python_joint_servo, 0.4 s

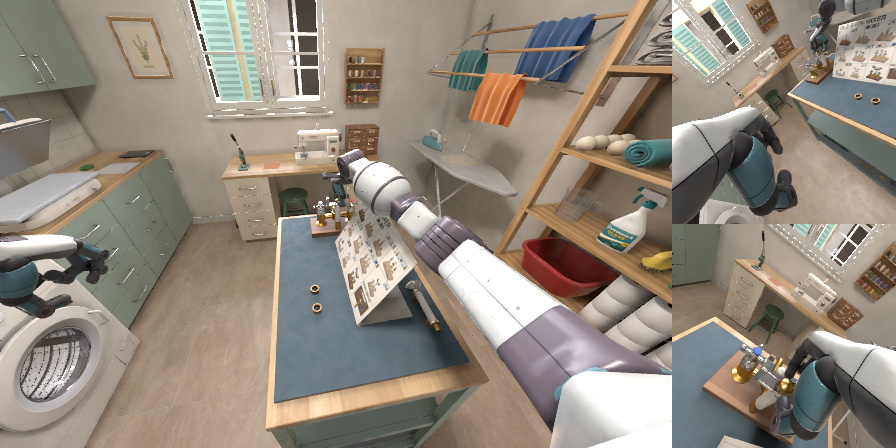R joints 76 18 -48 50 38 -65 19, 981 -191 188, -1 -2 -100, 100 3 -1, 18, tips 24 30 133, 26 82 135, 9 54 82. L joints 100 96 -85 130 83 -60 19, 483 421 343, -1 0 -100, -95 30 1, 17, tips 24 -32 133, 25 -85 135, 8 -54 93. Torso joints 561. Base. Camera 124 -17 707, 79 -15 -59, -18 -98 0
right.servo_j([1.320, 0.317, -0.840, 0.866, 0.670, -1.130, 0.340])
right.gripper.move(0.018)
right.move_thumb(0.024, 0.030, 0.133)
right.move_index(0.026, 0.082, 0.135)
right.move_middle(0.009, 0.054, 0.082)
left.servo_j([1.745, 1.678, -1.486, 2.263, 1.450, -1.041, 0.323])
left.gripper.move(0.017)
left.move_thumb(0.024, -0.032, 0.133)
left.move_index(0.025, -0.085, 0.135)
left.move_middle(0.008, -0.054, 0.093)
torso.move(0.561)
base.move(0.000, 0.000, 0.000)

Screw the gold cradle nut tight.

right.servo_j([1.373, 0.292, -0.795, 0.670, 1.048, -1.072, -0.363])
right.gripper.move(0.009)
right.move_thumb(0.024, 0.038, 0.132)
right.move_index(0.026, 0.081, 0.134)
right.move_middle(0.009, 0.054, 0.092)
left.servo_j([1.746, 1.677, -1.485, 2.263, 1.449, -1.043, 0.324])
left.move_thumb(0.024, -0.033, 0.133)
left.move_middle(0.009, -0.054, 0.092)
